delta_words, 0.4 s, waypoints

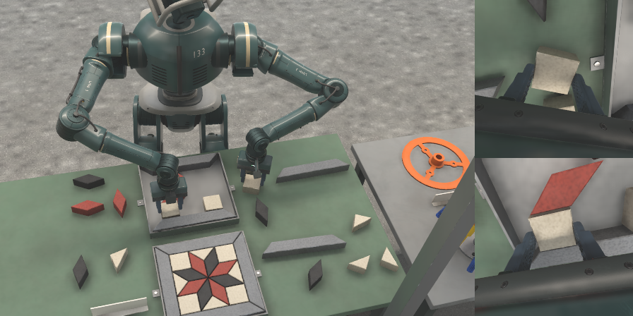R -130 1530 1098, 0 100 0, 97 0 25, 57. L 145 1542 1234, 0 100 0, -98 0 20, 57. Base. Camera 1584, 5 76 65, 100 -6 0

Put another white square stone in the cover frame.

R down 5 tipright 1 open 10 L away 1 close 12
